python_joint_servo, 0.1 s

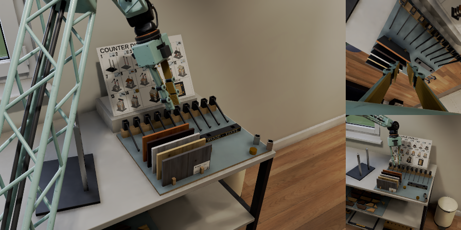R joints 40 38 85 -24 65 -58, 579 -624 229, -30 -22 -93, 50 -86 5, 31. Torso joints 43. Base. Camera -311 -94 809, 73 -44 -53, -50 -86 2
arm.servo_j([0.699, 0.655, 1.487, -0.419, 1.131, -1.009])
arm.gripper.move(0.031)
torso.move(0.043)
base.move(0.000, 0.000, 0.000)

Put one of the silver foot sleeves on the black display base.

arm.servo_j([0.735, 0.699, 1.469, -0.508, 1.093, -1.051])
arm.gripper.move(0.029)
